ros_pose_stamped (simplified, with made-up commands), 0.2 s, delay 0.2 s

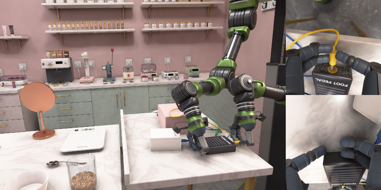R 674 -131 4, -14 10 -98, -55 -83 0, 24, tips 0 -21 129, 12 20 131, -12 21 130. L 516 -49 9, -9 -15 -98, 60 78 -17, 5, tips 0 11 127, 12 -9 130, -12 -12 131. Base. Camera 1285 227 401, -66 -72 -24, -73 68 -3
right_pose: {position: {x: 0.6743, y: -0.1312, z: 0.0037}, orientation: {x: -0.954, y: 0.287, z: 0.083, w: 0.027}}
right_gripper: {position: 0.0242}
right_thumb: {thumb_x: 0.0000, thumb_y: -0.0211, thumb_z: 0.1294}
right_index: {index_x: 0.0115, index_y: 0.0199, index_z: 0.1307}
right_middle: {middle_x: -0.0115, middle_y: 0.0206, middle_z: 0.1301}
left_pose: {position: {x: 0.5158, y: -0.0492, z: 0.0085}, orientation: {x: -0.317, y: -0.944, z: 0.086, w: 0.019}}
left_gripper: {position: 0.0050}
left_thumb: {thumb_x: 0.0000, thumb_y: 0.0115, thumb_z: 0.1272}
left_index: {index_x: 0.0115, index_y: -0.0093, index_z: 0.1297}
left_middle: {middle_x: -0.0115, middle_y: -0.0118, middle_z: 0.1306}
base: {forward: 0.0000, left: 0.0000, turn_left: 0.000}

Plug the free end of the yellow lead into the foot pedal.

right_pose: {position: {x: 0.6720, y: -0.1299, z: 0.0028}, orientation: {x: -0.954, y: 0.288, z: 0.084, w: 0.027}}
right_thumb: {thumb_x: 0.0000, thumb_y: -0.0219, thumb_z: 0.1296}
right_index: {index_x: 0.0115, index_y: 0.0202, index_z: 0.1312}
right_middle: {middle_x: -0.0115, middle_y: 0.0198, middle_z: 0.1302}
left_pose: {position: {x: 0.5260, y: -0.0564, z: 0.0100}, orientation: {x: -0.317, y: -0.944, z: 0.086, w: 0.018}}
left_gripper: {position: 0.0000}
left_thumb: {thumb_x: 0.0000, thumb_y: -0.0006, thumb_z: 0.1189}
left_index: {index_x: 0.0115, index_y: 0.0014, index_z: 0.1237}
left_middle: {middle_x: -0.0115, middle_y: 0.0008, middle_z: 0.1236}
